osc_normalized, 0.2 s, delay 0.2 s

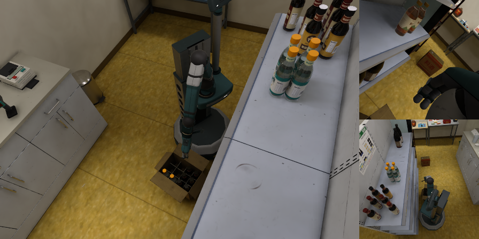R 364 -357 764, -2 2 -100, 62 -78 -3, 43, tips 15 18 124, 21 76 125, 4 75 125. Base. Camera 900 -599 2104, -49 21 -85, 53 84 -10

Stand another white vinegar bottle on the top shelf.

[-0.079, -0.130, -0.368, -0.005, -0.003, -0.073, 0.11, 0.000, 0.000, 0.000, 0.000, 0.000, 0.000, 0.000, 0.000, 0.000, 0.000, 0.000, 0.000]
